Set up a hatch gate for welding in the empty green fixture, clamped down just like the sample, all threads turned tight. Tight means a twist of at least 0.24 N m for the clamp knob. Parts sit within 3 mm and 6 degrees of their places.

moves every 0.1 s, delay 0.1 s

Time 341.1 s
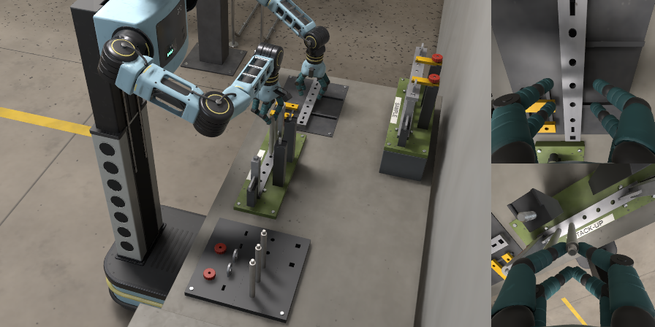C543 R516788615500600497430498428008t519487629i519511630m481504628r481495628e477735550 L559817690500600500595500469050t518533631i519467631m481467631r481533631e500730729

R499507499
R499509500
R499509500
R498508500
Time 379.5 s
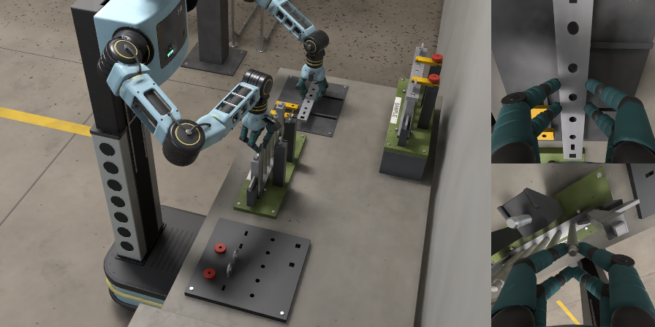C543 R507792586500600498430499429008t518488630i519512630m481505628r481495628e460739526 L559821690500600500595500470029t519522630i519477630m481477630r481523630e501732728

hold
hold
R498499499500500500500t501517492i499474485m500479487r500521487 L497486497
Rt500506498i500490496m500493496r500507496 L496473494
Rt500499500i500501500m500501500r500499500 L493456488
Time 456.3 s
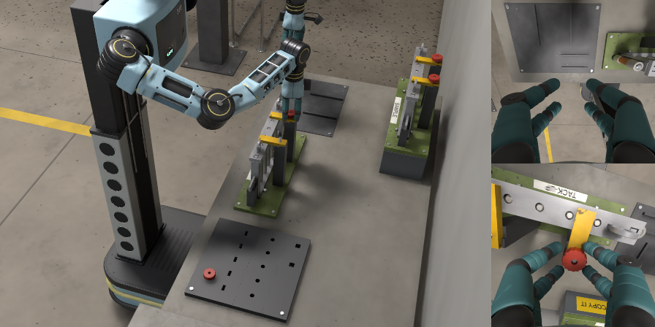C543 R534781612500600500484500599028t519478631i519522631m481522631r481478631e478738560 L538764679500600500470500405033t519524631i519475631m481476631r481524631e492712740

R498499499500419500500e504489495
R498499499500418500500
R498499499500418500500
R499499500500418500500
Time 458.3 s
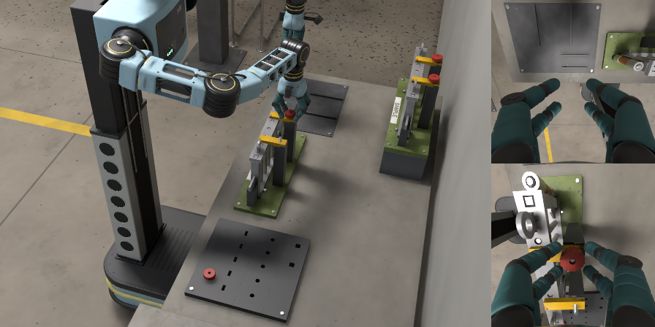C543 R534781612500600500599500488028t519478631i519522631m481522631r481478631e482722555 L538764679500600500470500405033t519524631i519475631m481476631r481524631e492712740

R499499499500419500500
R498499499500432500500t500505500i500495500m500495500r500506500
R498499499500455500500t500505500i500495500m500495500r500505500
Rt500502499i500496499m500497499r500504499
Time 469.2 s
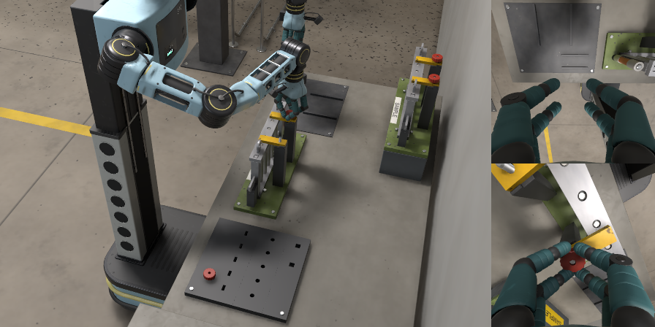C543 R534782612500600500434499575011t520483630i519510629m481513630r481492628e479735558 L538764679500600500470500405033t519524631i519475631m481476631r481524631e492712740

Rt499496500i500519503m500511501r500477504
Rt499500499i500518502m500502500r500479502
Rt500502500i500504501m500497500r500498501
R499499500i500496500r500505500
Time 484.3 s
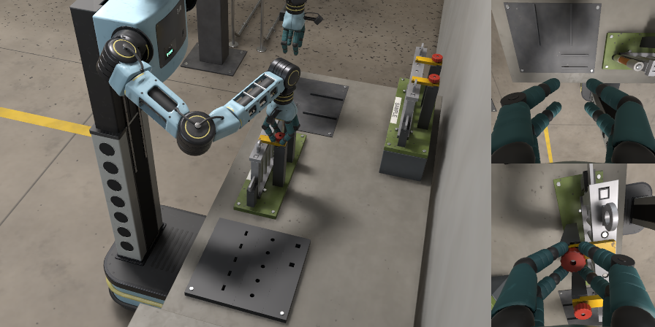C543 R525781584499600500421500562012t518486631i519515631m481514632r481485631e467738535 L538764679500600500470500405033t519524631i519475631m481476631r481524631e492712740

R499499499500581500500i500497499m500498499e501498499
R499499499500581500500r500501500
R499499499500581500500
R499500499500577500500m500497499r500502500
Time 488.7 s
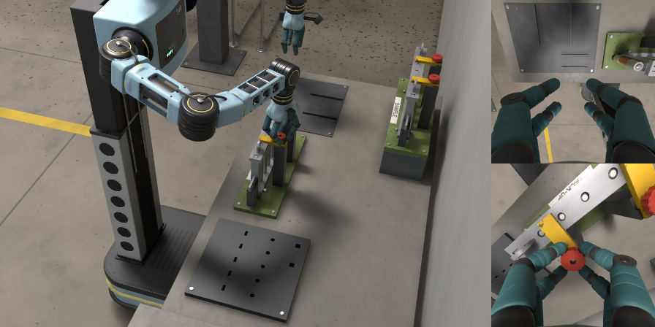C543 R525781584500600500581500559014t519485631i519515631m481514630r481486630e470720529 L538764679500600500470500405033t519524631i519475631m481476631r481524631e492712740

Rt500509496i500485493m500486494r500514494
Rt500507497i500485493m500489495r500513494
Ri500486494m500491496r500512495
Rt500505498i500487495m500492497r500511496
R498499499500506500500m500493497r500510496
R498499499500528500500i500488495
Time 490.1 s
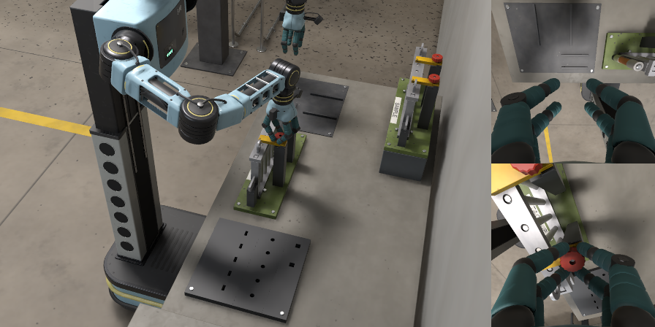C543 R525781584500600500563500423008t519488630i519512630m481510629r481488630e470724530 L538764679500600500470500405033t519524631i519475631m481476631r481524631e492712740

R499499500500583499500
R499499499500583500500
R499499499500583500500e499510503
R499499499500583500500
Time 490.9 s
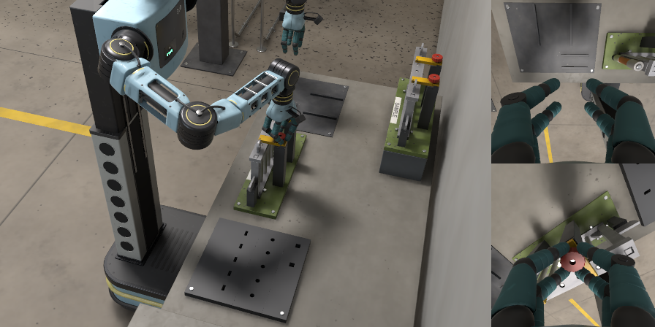C543 R525781584500600500411500455008t519488630i519512630m481510629r481488630e469729531 L538764680500600500470500405033t519524631i519475631m481476631r481524631e492712740

R499499498500583500500
R499499498500583500500
R499499498500583500500
R499499498500583500500e498514506
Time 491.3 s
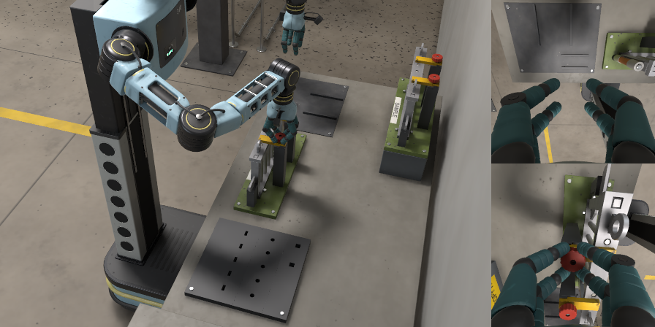C543 R525781584500600500409500542008t519488629i519513630m481510629r481488630e468733532 L538764680500600500470500405033t519524631i519475631m481476631r481524631e492712740

R499499498500583500500
R499499498500583500500
R498499498500583500500
R498499499500583500500
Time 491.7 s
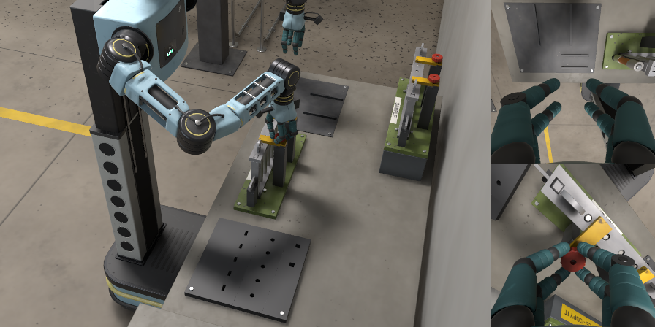C543 R525781584500600500476499597008t519488629i519513630m481510629r481489630e467737534 L538764680500600500470500405033t519524631i519475631m481476631r481524631e492712740

R498499499500577500500
R498499499500556500500t499505498i501487494
hold
hold
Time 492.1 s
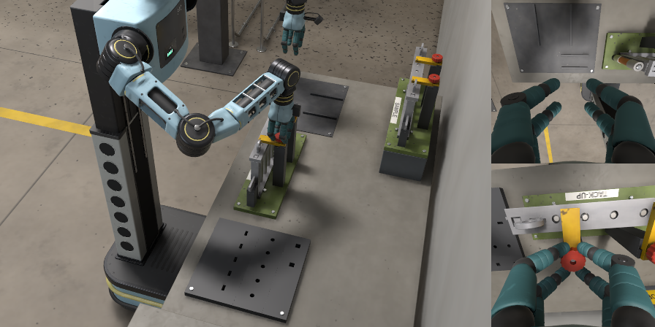C543 R525781584500600500543500590008t519488629i519513630m481510629r481489630e467740535 L538764679500600500470500405033t519524631i519475631m481476631r481524631e492712740

hold
Rt500504499i501489495m501493497r501509496
Rt500503499i501491496m501495498r501507497
Rt500502499i500493497m500496498r500506497
R498499499500496500500t500501499i500498499m500498499r500502499
R498499499500487500500t500499500i500501500m500501500r500499500
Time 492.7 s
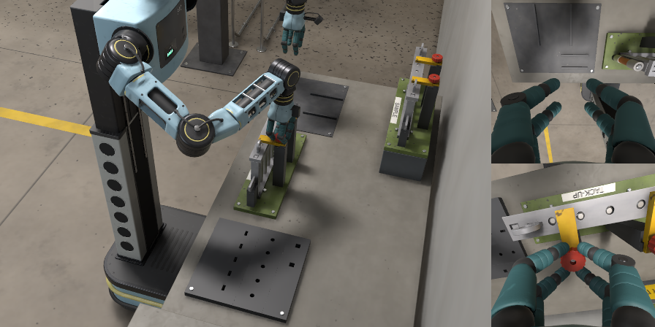C543 R525781584500600500546500589009t519488630i519513630m481511629r481488630e467740535 L538764679500600500470500405033t519524631i519475631m481476631r481524631e492712740

R498499499500466500500t500497500i500503500m500503500r500497500
R498499499500445500500t500494500i500505500m500506500r500494500
R498499499500430500500t500491501i500506500m500510501r500492501
R499499499500422500500t500491501i500506500m500511501r500493501
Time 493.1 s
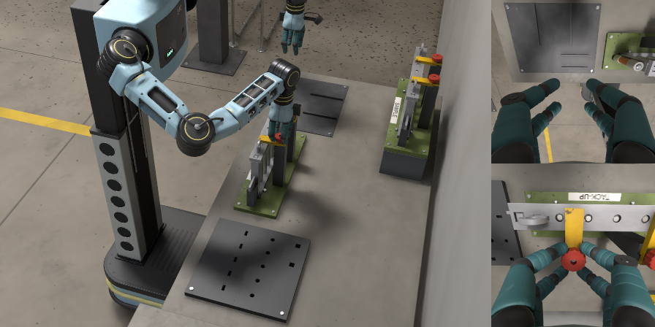C543 R525781584500600500509500600018t519484630i519518631m481514629r481484630e467738534 L538764679500600500470500405033t519524631i519475631m481476631r481524631e492712740

R499500500500420500500t500496501i500503500m500510501
R499500500500419500500m500504501
R499499500500418500500m500500501
R498499499500418500500
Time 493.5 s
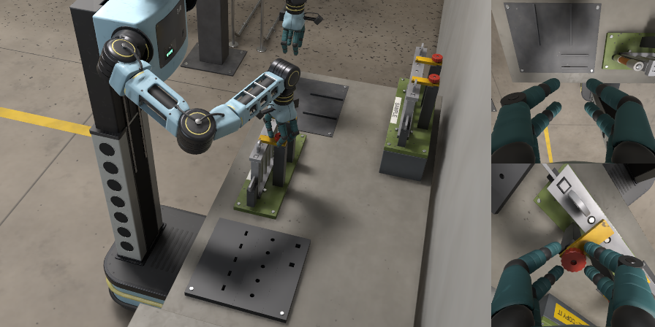C543 R525781584500600500431500572028t519478631i519522631m481524631r481478631e468734533 L538764679500600500470500405033t519524631i519475631m481476631r481524631e492712740

R498499499500418500500
R498499499500418500500
R499499499500418500500
R499500499500418500500
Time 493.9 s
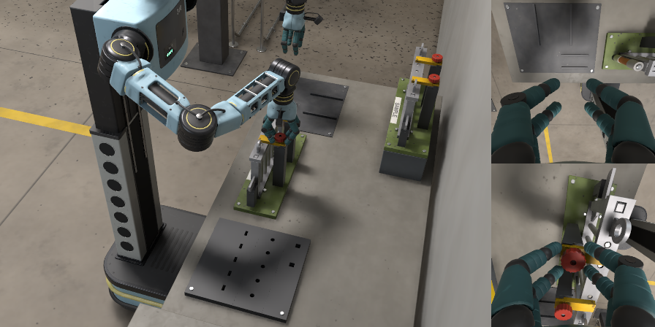C543 R525781584500600500400499491027t519478631i519522631m481522631r481478631e469730531 L538764679500600500470500405033t519524631i519475631m481476631r481524631e492712740

R499499499500419500500
R499499499500419500500
R498499499501418500500
R498500499501418500500
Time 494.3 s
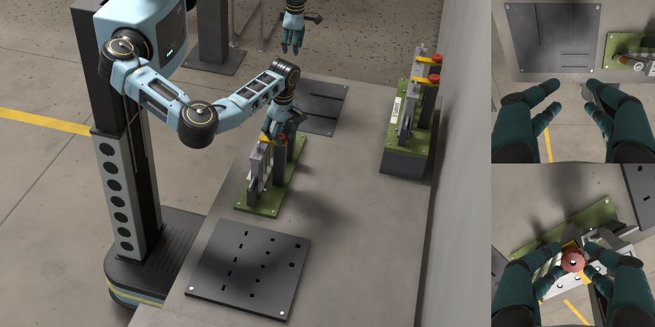C543 R525781584500600499443499418027t519478631i519522631m481522631r481478631e469727531 L538764679500600500470500405033t519524631i519475631m481476631r481524631e492712740

R498500499501418500500
R499499500500419500500
R499499499500419500500
R499499499500418500500
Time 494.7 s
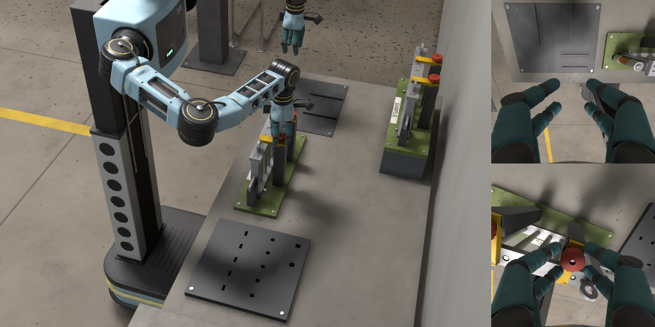C543 R525781584500600500528500404027t519478631i519522631m481522631r481478631e470724530 L538764679500600500470500405033t519524631i519475631m481476631r481524631e492712740

R498500499501418500500
R498499499501418500500
R499499499501418500500
R499499500500418500500t500504500i500496500m500494500r500505500
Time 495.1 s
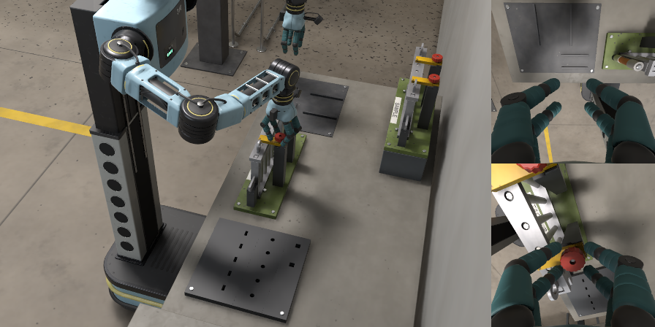C543 R525781584500600500592500461027t519478631i519522631m481522631r481478631e470722529 L538764679500600500470500405033t519524631i519475631m481476631r481524631e492712740

R499500500500418500500
R499499500500424500500t500504500
R499500499500446500500t500504500i500496500m500495499r500505500
R499500499500469500500t500504500i500496500m500496500r500504500
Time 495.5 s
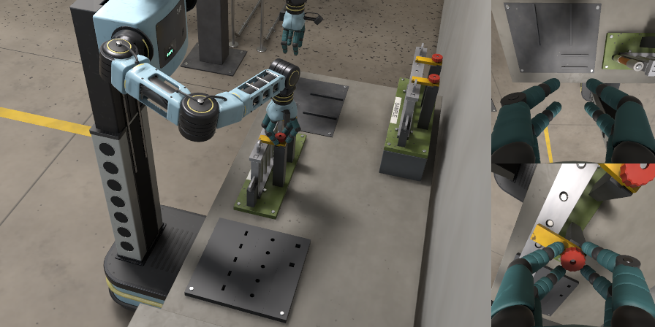C543 R525781584500600500590500544020t519482631i519518631m481517631r481482631e470720530 L538764679500600500470500405033t519524631i519475631m481476631r481524631e492712740

Rt500504500
Rt500504499i500493498m500492498r500507498
Rt500510495i500483493m500483492r500516492
Rr500516493
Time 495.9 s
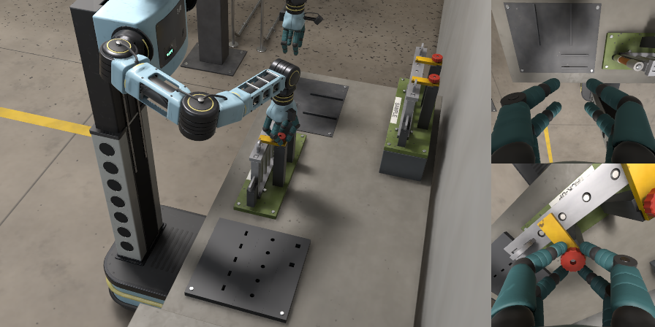C543 R525781584500600500580500560013t519486631i519515631m481512631r481487630e470720530 L538764679500600500470500405033t519524631i519475631m481476631r481524631e492712740

R498499499500506500500t499510496i500485494m500486493r500514494
R498498499500528500500t499507498i500487495m500489495r500511496
R498498499500551500500
R498498499500570500500i500488495m500490496r500510496
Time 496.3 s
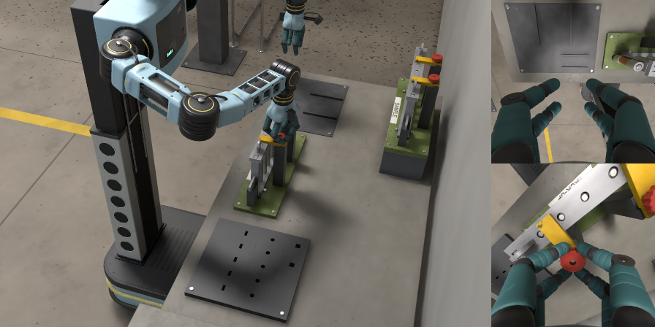C543 R525781584499600500588500548008t519488629i519512630m481509629r481491629e470721530 L538764679500600500470500405033t519524631i519475631m481476631r481524631e492712740

R498499499500578499500m500489495r500511495
R498499499500581499500
R498499499500582499500
R499499500500583500500i500489496m500491496r500509496
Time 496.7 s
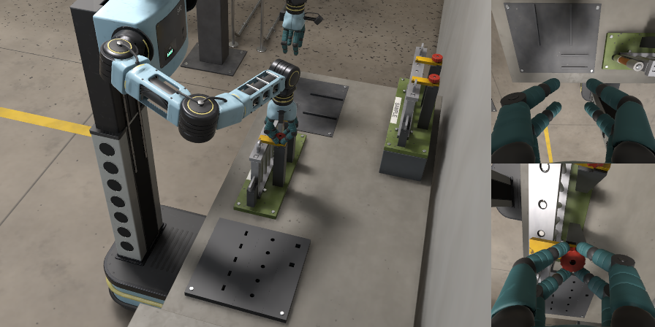C543 R525781584500600500595500468008t519488630i519512630m481509629r481491629e470723530 L538764679500600500470500405033t519524631i519475631m481476631r481524631e492712740

R499499500500583500500t500506498i500490496
R499499500500583500500i500491497m500492497r500508497
R499499499500583499500t500505498m500493497r500507497e499512503
R499499499500583500500i500492497
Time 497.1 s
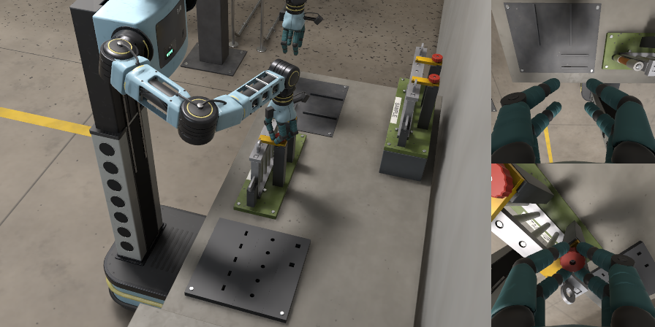C543 R525781584500600500534500406008t519488630i519512630m481509630r481490630e470725530 L538764679500600500470500405033t519524631i519475631m481476631r481524631e492712740

R499499499500583500500t499504499i500493497m500494498r500506498
R499499499500583500500m500495498r500505498
R500499499499583500500t499503499i500494498m500496498
R500499499499583500500i500495498m500496498r500504498
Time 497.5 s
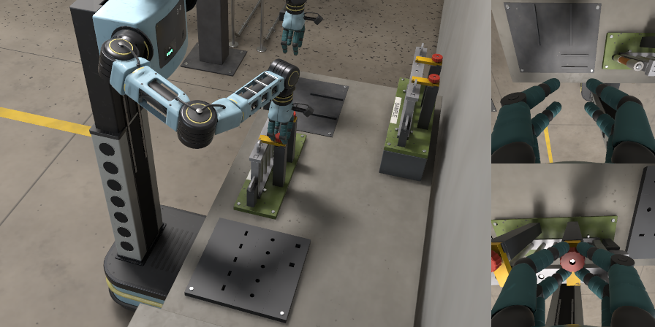C543 R525781584500600500448500415008t519488630i519512630m481510630r481490630e469728531 L538764679500600500470500405033t519524631i519475631m481476631r481524631e492712740

R500499499499583500500t500502500i500496499m500497499r500503499
R500499499500583500500m500498499r500502499
R499499498500583499500i500496499
R499499498500583500500i500497499m500499500r500501500
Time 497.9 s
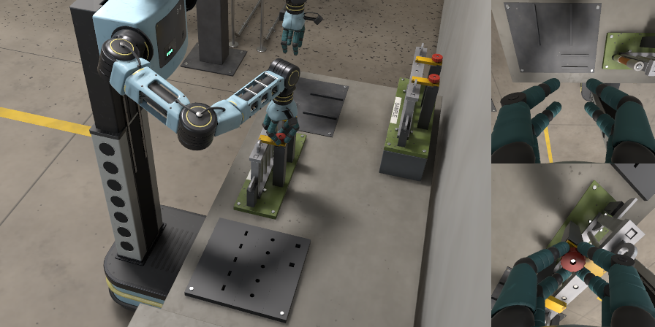C543 R525781584500600500401500487009t519488631i519513631m481511630r481490630e469731532 L538764680500600500470500405033t519524631i519475631m481476631r481524631e492712740

R499500498500583500500t499501500m500499500r500500501
R499499498500583500500t499500500i500498499m500499500r500499500
R498500498500583500500m500500499r500499500
R498500499500583500500m500500499
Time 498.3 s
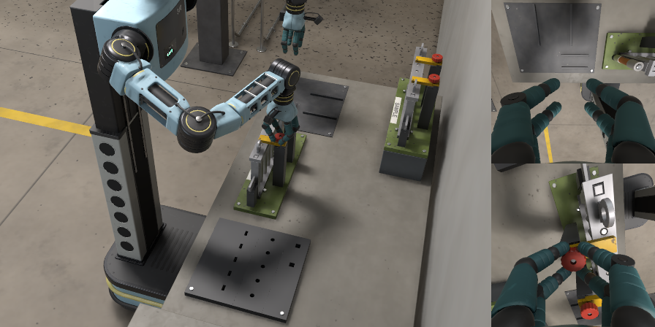C543 R525781584500600500428500570010t519488631i519514631m481511631r481490630e468735533 L538764679500600500470500405033t519524631i519475631m481476631r481524631e492712740

R498500499500583500500i500498500r500498501
R498500499500583500500m500500501
R498500499500577500500
R498500499500556500500
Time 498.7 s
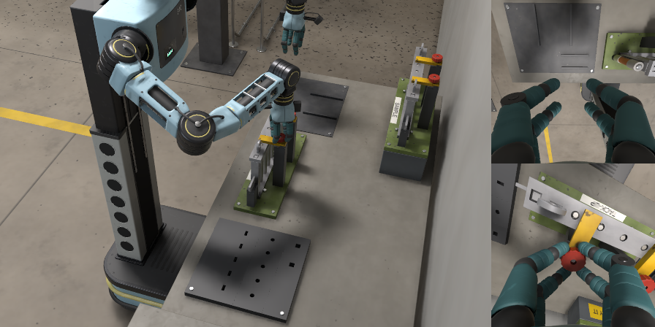C543 R525781584500600500510500600010t519488631i519514631m481512630r481490630e467739535 L538764679500600500470500405033t519524631i519475631m481476631r481524631e492712740

Rm500501500
hold
hold
hold
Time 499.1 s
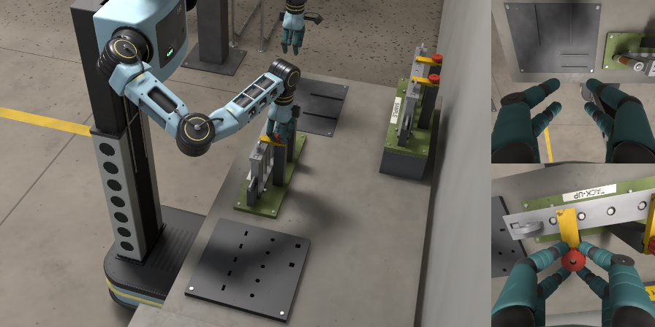C543 R525781584500600500545500589010t519488631i519514631m481512631r481490630e467740535 L538764679500600500470500405033t519524631i519475631m481476631r481524631e492712740

Ri500499499
Rt500499500r500497500
R499499499500496500500t500497500i500501499m500503500r500495500
R499499499500487500500t500493501i500505500m500507501r500491501
R498499499500466500500t500491500i500507500m500510500r500489501
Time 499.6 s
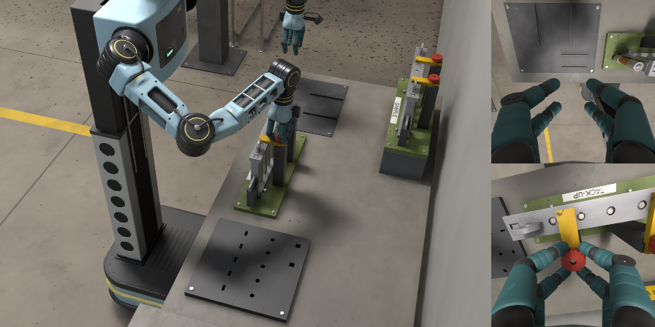C543 R525781584499600500542500591014t519485631i519515631m481514631r481487630e467740535 L538764679500600500470500405033t519524631i519475631m481476631r481524631e492712740

R498499499500445500500t499492501i500507501m500509501r500490501
R499499500500430500500t500496500i500505500m500507500r500494500
R499499499500423500500m500503500r500498500
R499499500500420500500i500501500m500501500
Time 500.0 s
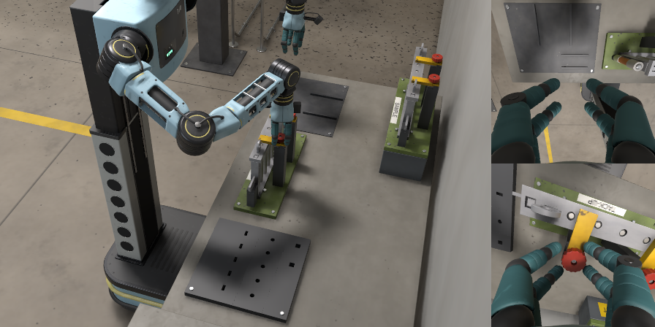C543 R525781584500600500478500598028t519478631i519522631m481523631r481478631e468736534 L538764679500600500470500405033t519524631i519475631m481476631r481524631e492712740

R498500499500419500500
R498500500500418500500
R499500499500418500500
R499499499500418500500
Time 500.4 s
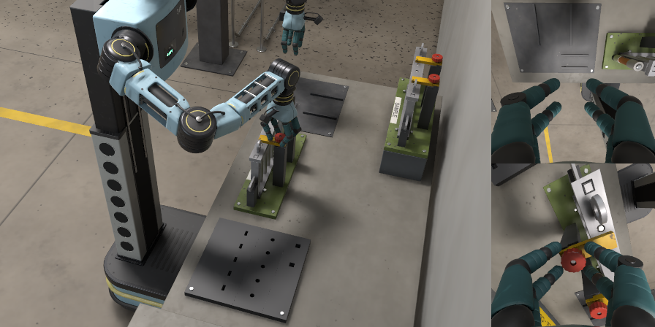C543 R525781584500600499411500545028t519478631i519522631m481523631r481478631e468732532 L538764679500600500470500405033t519524631i519475631m481476631r481524631e492712740

R499499499500418500500
R498499499500418500500
R499499499500418500500
R498499499500418500500
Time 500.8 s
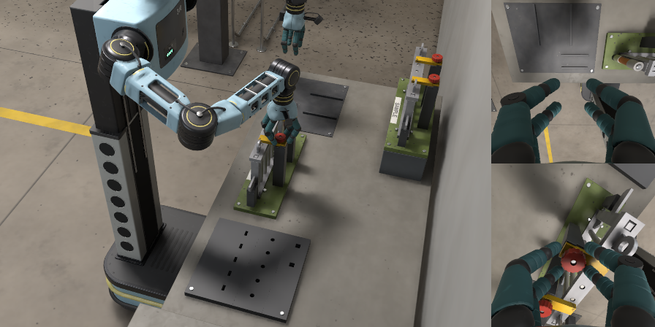C543 R525781584500600499409500459028t519478631i519522631m481523631r481478631e469729531 L538764679500600500470500405033t519524631i519475631m481476631r481524631e492712740

R499499500500419500500
R498500500500419500500
R499499499500419500500
R499499499500418500500
